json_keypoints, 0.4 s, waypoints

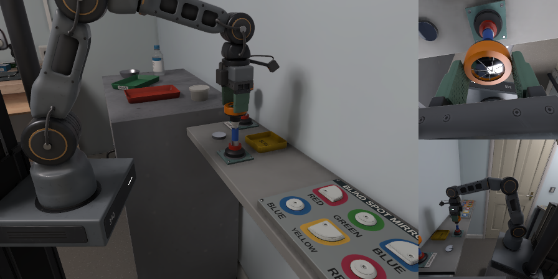R 493 122 157, -1 0 -100, 38 -92 0, 59. Base. Camera 445 -630 394, -3 91 -41, 100 2 -2
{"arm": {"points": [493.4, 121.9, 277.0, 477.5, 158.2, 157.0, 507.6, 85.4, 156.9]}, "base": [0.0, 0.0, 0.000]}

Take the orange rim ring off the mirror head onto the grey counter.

{"arm": {"points": [493.7, 122.0, 289.6, 479.6, 153.8, 169.7, 505.9, 90.1, 169.5]}}
